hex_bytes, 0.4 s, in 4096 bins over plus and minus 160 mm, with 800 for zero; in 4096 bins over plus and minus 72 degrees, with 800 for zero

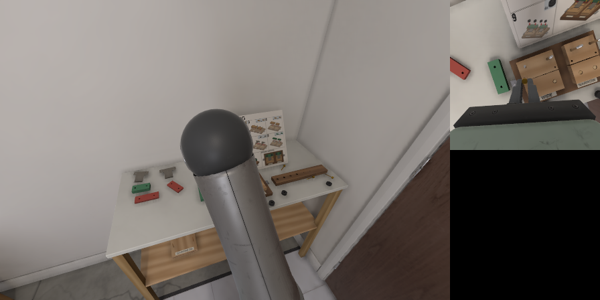R -23 583 564, -1 95 32, 100 -1 4, 11. Base. Camera 677, 0 59 81, 100 0 0

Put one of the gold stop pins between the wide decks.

80A7E880C7FA80A805FFF800800800
